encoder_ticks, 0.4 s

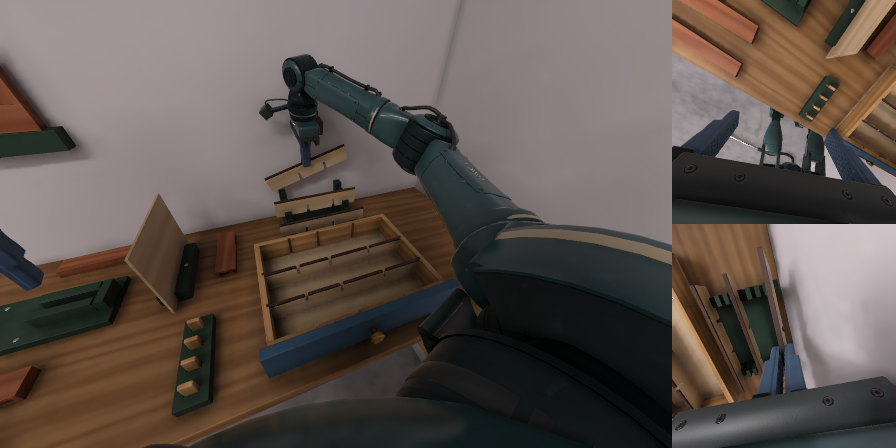R joints 96 39 -76 56 78 -99 -57, 615 -364 190, 17 -6 -98, 94 -31 18, 5. L joints 120 40 -89 105 -62 103 -111, 387 149 271, 0 0 -100, 0 -100 0, 110. Torso joints 320. Base. Camera 97 -54 440, 61 -49 -62, -63 -78 0
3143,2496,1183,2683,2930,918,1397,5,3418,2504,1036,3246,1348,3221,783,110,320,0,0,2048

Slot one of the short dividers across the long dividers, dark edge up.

3147,2567,1214,2859,2966,853,1617,0,3418,2504,1036,3246,1348,3221,783,110,320,0,0,2048
